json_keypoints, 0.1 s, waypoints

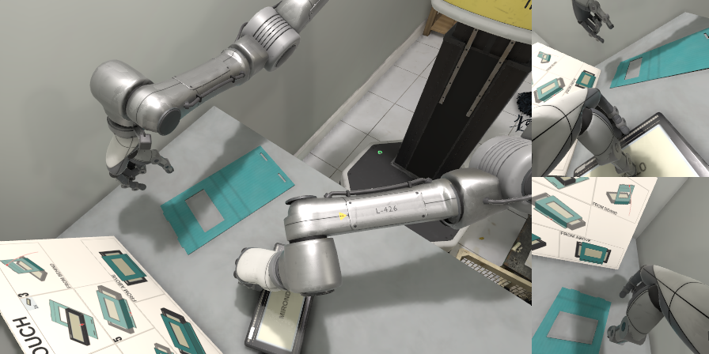R 781 -349 143, -27 14 -95, 84 -44 -31, 37, tips 13 14 134, 16 88 135, 7 47 80, -11 43 71. L 757 -55 30, -1 2 -100, -42 91 2, 40, tips 10 3 135, 23 -51 134, 6 -55 134, -12 -52 131. Base. Camera 848 131 725, -33 -42 -84, -68 72 -10
{"right": {"points": [814.0, -366.3, 256.8, 757.1, -336.6, 151.4, 805.1, -362.0, 133.8], "thumb": [12.6, 14.0, 133.8], "index": [16.4, 87.7, 135.3], "middle": [6.7, 47.1, 80.3], "ring": [-10.7, 43.0, 71.3]}, "left": {"points": [758.1, -57.0, 149.7, 744.6, -28.1, 30.2, 769.9, -82.0, 29.1], "thumb": [9.8, 2.8, 134.8], "index": [23.4, -51.3, 133.8], "middle": [6.2, -54.6, 133.9], "ring": [-11.6, -52.2, 130.7]}, "base": [0.0, 0.0, 0.000]}

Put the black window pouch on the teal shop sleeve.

{"right": {"points": [814.6, -366.6, 256.6, 757.3, -336.9, 151.4, 805.8, -361.8, 133.6], "thumb": [12.3, 13.2, 133.9], "index": [16.2, 88.3, 135.4], "middle": [7.4, 47.0, 80.3], "ring": [-10.7, 42.9, 71.3]}, "left": {"points": [756.8, -49.1, 169.2, 736.0, -4.4, 49.4, 777.9, -92.8, 49.0], "thumb": [7.7, 12.2, 131.4], "index": [27.1, -100.6, 136.1], "middle": [7.2, -103.1, 135.6], "ring": [-11.6, -103.2, 132.7]}, "base": [0.2, -0.4, 0.000]}
